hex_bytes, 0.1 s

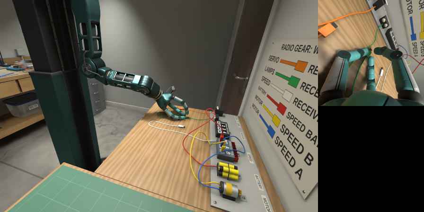R 139 334 629, 82 50 -28, -4 -43 -90, 17, tips 0 -16 151, 15 9 153, -14 8 152. Base. Camera 353, 2 42 91, 100 -5 0

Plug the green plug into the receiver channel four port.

800800800800800800EFC800800800800800800800800800800800800
